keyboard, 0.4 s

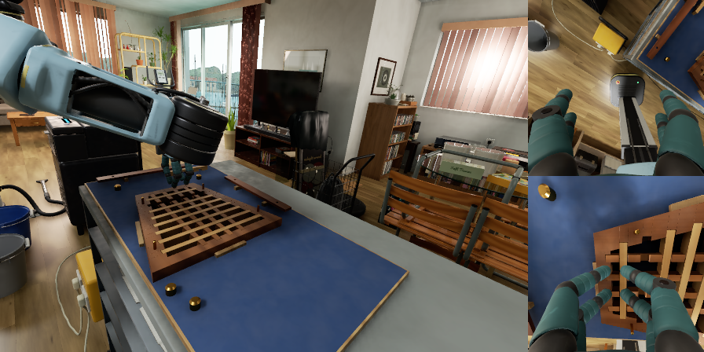R -231 302 714, 1 100 8, 67 6 -74, 12, tips 19 -14 130, 19 13 131, -19 14 130, -19 -14 130. L -646 64 741, 0 100 0, 97 0 -25, 112, tips 19 66 131, 19 -66 131, -19 -66 131, -19 66 131. Base. Camera 372, 3 35 94, 100 -8 0

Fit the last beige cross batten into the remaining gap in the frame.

R> a19 r5 w87 i3 j5 z3 thumb 0 0 1 index 0 1 0 middle 0 2 0 ring 0 -1 1
